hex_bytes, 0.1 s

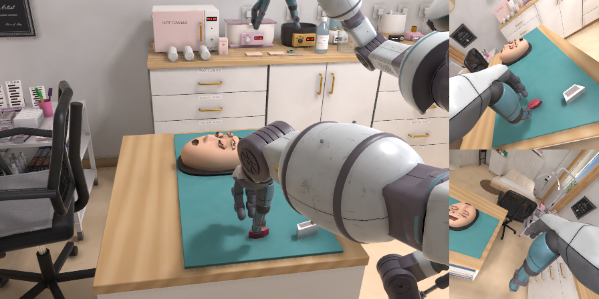R 183 213 1434, 0 100 0, -100 0 1, 119, tips 21 -14 152, 30 130 154, 6 130 155. L 61 510 702, 0 100 1, 29 1 -96, 32, tips 21 -32 154, 30 -84 155, 6 -85 155. Base. Camera 1371, 0 44 90, 100 0 0

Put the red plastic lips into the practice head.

8008008008008008000008008008008008008008008008008038008057FB80880ABAF800800800800800800800800800800800800
